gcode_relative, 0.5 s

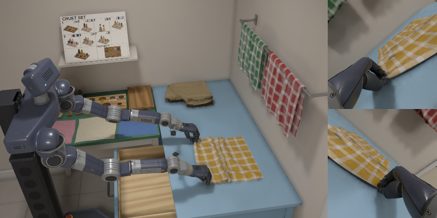R 774 -131 798, 31 3 -95, 95 9 31, 0, tips 14 42 124, 22 52 126, 2 50 125, -13 47 122, -28 49 109. L 785 193 797, 31 -2 -95, -95 7 -31, 0, tips 15 -39 124, 22 -52 126, 5 -51 127, -13 -47 122, -28 -49 109. Base. Camera 464 -1348 2117, 8 82 -57, 99 -12 -4

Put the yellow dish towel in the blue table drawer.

T1 G91 G1 X-0.5 Y-0.2 Z5.9
T2 G91 G1 X-0.6 Y-0.2 Z5.8
T2 M100 (index) 0.6 0.6 -1.0
